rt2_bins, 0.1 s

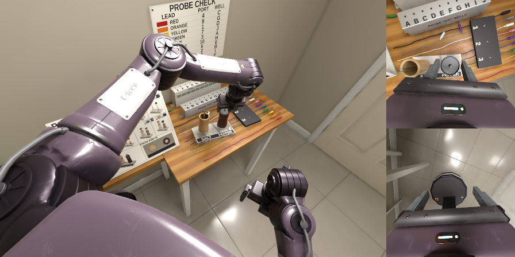R 371 -57 90, 0 0 -100, 0 -100 0, 110. L 686 233 147, 33 31 -89, 68 -74 -1, 53. Base. Head 33 49. Camera 121 43 678, 54 36 -76, 55 -84 0

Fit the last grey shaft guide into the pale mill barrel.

0 128 128 128 128 128 128 0 124 125 134 128 128 128 132 128 128 128 128 128
